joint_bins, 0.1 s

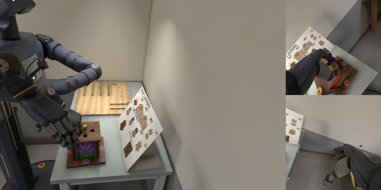R joints 95 95 -63 126 82 -90 45, 400 -421 417, 0 0 -100, 97 -26 0, 96, tips 15 -12 123, 21 106 124, 4 106 125, -13 107 122, -28 104 102. L joints 73 -12 -96 106 38 -103 104, 347 -176 184, 0 0 -100, -99 16 0, 18, tips 15 -31 124, 24 -65 125, 7 -64 125, -10 -43 56, -22 -41 51. Torso joints 765. Base. Camera 614 -836 817, 5 87 -50, 99 1 11

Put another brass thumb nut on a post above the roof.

128 128 128 128 128 127 128 255 128 128 128 128 128 128 128 128 128 128 128 128 128 128 128 124 128 129 127 124 127 125 7 128 128 128 128 128 128 128 128 128 128 128 128 128 128 128 127 128 128 128
